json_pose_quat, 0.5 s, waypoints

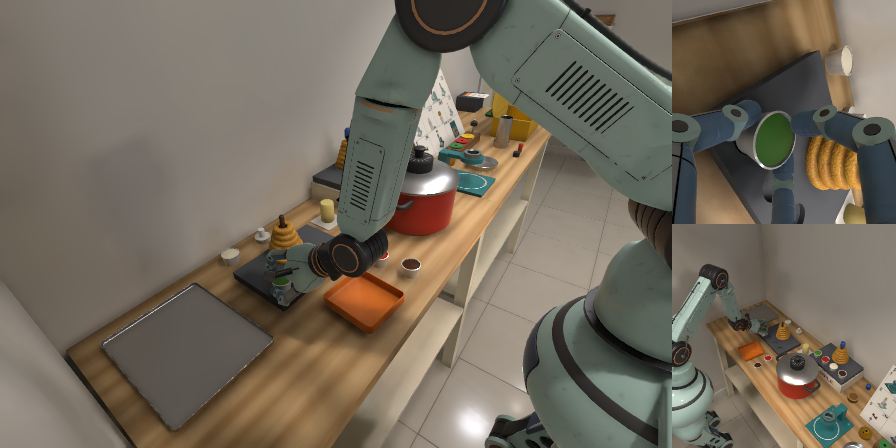R 563 158 54, 79 6 -62, 43 -77 47, 33, tips 0 -28 146, 13 7 141, -26 15 146. Base. Camera 114 500 545, 53 -64 -55, -79 -61 -5
{"arm": {"position": [0.563, 0.158, 0.054], "rotation": [0.123, 0.841, 0.318, 0.421], "gripper": 0.033, "thumb": [0.000, -0.028, 0.146], "index": [0.013, 0.007, 0.141], "middle": [-0.026, 0.015, 0.146]}, "base": [0.000, 0.000, 0.000]}

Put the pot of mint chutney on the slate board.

{"arm": {"position": [0.562, 0.159, 0.045], "gripper": 0.017, "thumb": [0.000, -0.017, 0.143], "index": [0.012, 0.007, 0.141], "middle": [-0.015, 0.001, 0.140]}}
